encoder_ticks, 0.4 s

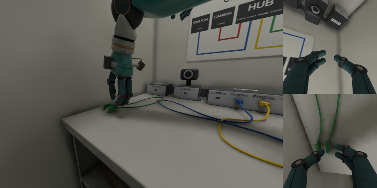R joints 127 22 -87 87 91 -62 -143, 458 191 901, 18 29 -94, -50 -79 -34, 26, tips 0 -22 146, 12 21 147, -12 21 147. L joints 143 32 -78 61 67 -89 -22, 681 3 1234, 77 15 -62, -18 98 1, 20, tips 0 19 146, 12 -18 147, -12 -18 147. Torso joints 402. Base. Head 16 12. Camera 188 26 983, 94 27 -21, 27 -96 0
3489,2293,1055,3041,3086,1344,421,26,0,-22,146,12,21,147,-12,21,147,3679,2418,1164,2745,2811,1034,1792,20,0,19,146,12,-18,147,-12,-18,147,402,0,0,2048,2230,2186

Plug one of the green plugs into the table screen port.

3462,2273,1045,3014,3070,1358,405,16,0,-16,145,12,16,146,-12,15,146,3679,2418,1163,2745,2811,1033,1792,20,0,19,146,12,-18,147,-12,-18,147,402,0,0,2048,2229,2186
